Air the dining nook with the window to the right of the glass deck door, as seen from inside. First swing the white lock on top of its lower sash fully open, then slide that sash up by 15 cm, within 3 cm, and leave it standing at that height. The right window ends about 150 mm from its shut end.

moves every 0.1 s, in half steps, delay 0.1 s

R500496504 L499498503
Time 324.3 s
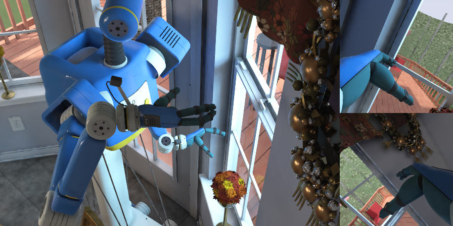C544 R512670437573511567568490428096t515488623i521606624m504606625e422740408 L544838553587526457452525416096t515512623i521394624m504394625e455798616

hold
B498500500
R498498505 B495501500
B492501501
B491501501
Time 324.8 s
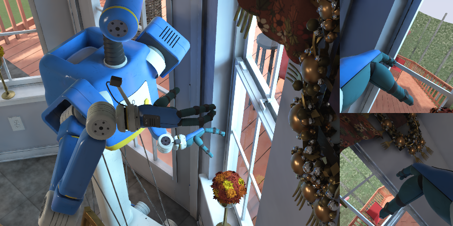C544 R511670437573511567568490428096t515488623i521606624m504606625e421740409 L544839553587526458452525416096t515512623i521394624m504394625e454798616

B490501501
B490501500
B491501500
B493501500
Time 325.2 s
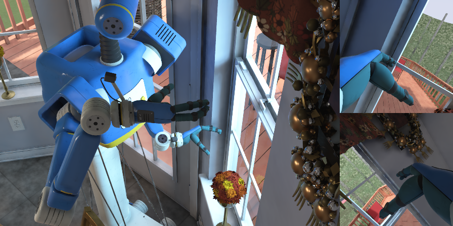C544 R508670441573511568569490428096t515488623i521606624m504606625e418740411 L540838557587526458452525416096t515512623i521394624m504394625e451798619

B495501501
hold
B499500500
B499500500
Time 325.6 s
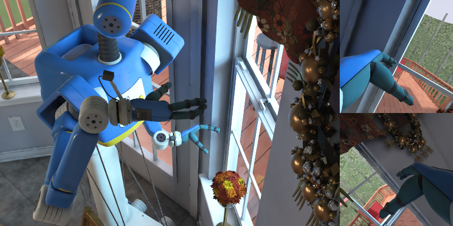C544 R507670442573511568569490428096t515488623i521606624m504606625e417740413 L539838558587526458452525416096t515512623i521394624m504394625e450798621

B498500500
B497500500
B496501500
B495501500
